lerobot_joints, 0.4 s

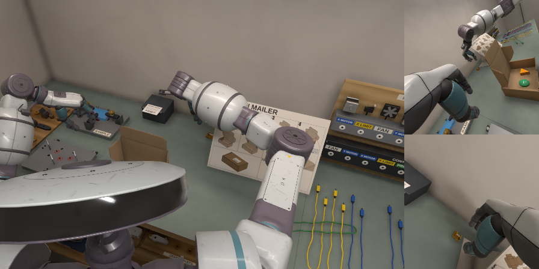R joints 104 31 -81 79 39 -93 70, 906 -208 152, -7 -22 -97, 88 -48 4, 46, tips 21 24 153, 30 91 154, 6 91 155. L joints 70 29 -9 84 78 -96 -47, 800 253 208, 7 -23 -97, -33 91 -24, 24, tips 21 -27 153, 22 -89 154, 8 -54 93. Torso joints 472. Base. Camera -145 -117 1009, 73 -6 -68, -6 -100 3
{"right_j1.pos": 103.7, "right_j2.pos": 30.7, "right_j3.pos": -80.8, "right_j4.pos": 79.3, "right_j5.pos": 39.2, "right_j6.pos": -93.2, "right_j7.pos": 70.2, "right_grip.pos": 39, "right_thumb_x.pos": 21.4, "right_thumb_y.pos": 24.5, "right_thumb_z.pos": 153.3, "right_index_x.pos": 29.7, "right_index_y.pos": 91.1, "right_index_z.pos": 154.5, "right_middle_x.pos": 6.0, "right_middle_y.pos": 91.5, "right_middle_z.pos": 154.5, "left_j1.pos": 70.0, "left_j2.pos": 29.0, "left_j3.pos": -9.3, "left_j4.pos": 83.8, "left_j5.pos": 78.5, "left_j6.pos": -95.6, "left_j7.pos": -46.6, "left_grip.pos": 20, "left_thumb_x.pos": 21.4, "left_thumb_y.pos": -27.5, "left_thumb_z.pos": 153.4, "left_index_x.pos": 22.4, "left_index_y.pos": -88.7, "left_index_z.pos": 154.3, "left_middle_x.pos": 8.5, "left_middle_y.pos": -54.2, "left_middle_z.pos": 92.9, "t1.pos": 471.9, "forward.pos": 0.0, "left.pos": 0.0, "turn_left.pos": 0.0}

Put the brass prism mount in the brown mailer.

{"right_j1.pos": 99.8, "right_j2.pos": 28.3, "right_j3.pos": -81.7, "right_j4.pos": 70.0, "right_j5.pos": 34.9, "right_j6.pos": -89.2, "right_j7.pos": 72.2, "right_grip.pos": 39, "right_thumb_x.pos": 20.7, "right_thumb_y.pos": 24.3, "right_thumb_z.pos": 153.4, "right_index_x.pos": 29.6, "right_index_y.pos": 91.3, "right_index_z.pos": 154.5, "right_middle_x.pos": 6.0, "right_middle_y.pos": 91.4, "right_middle_z.pos": 154.6, "left_j1.pos": 70.0, "left_j2.pos": 29.0, "left_j3.pos": -9.2, "left_j4.pos": 83.9, "left_j5.pos": 78.6, "left_j6.pos": -95.6, "left_j7.pos": -46.6, "left_grip.pos": 20, "left_thumb_x.pos": 21.6, "left_thumb_y.pos": -27.4, "left_thumb_z.pos": 153.4, "left_index_x.pos": 22.3, "left_index_y.pos": -88.8, "left_index_z.pos": 154.3, "left_middle_x.pos": 8.7, "left_middle_y.pos": -54.3, "left_middle_z.pos": 93.4, "t1.pos": 472.0, "forward.pos": 0.0, "left.pos": 0.0, "turn_left.pos": 0.0}
